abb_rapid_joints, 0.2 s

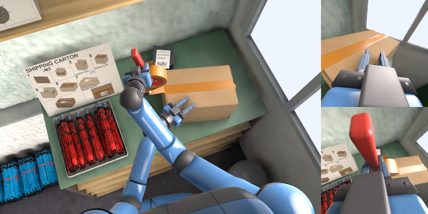R joints -39 41 95 -43 -93 19, 657 60 450, 81 -22 -55, -11 -97 23, 26. L joints -24 7 90 66 -37 -66, 567 -131 244, 53 -83 -14, -84 -54 0, 30. Torso joints 741. Base. Camera 104 64 1416, 37 -5 -93, -14 -99 0
T_ROB_R: MoveAbsJ [-39.1,40.5,94.6,-42.8,-92.6,18.8], vmax, fine, tool0;
T_ROB_R: g_MoveTo 26.2;
T_ROB_L: MoveAbsJ [-23.5,7.4,90.2,65.7,-37.4,-65.7], vmax, fine, tool0;
T_ROB_L: g_MoveTo 29.9;
Set_torso [740.9];
Set_base [0.0,0.0,0.0];

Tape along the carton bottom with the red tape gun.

T_ROB_R: MoveAbsJ [-41.3,40.7,89.5,-47.9,-90.2,16.5], vmax, fine, tool0;
T_ROB_R: g_MoveTo 0.0;
T_ROB_L: MoveAbsJ [-23.4,7.4,89.4,64.2,-38.0,-64.8], vmax, fine, tool0;
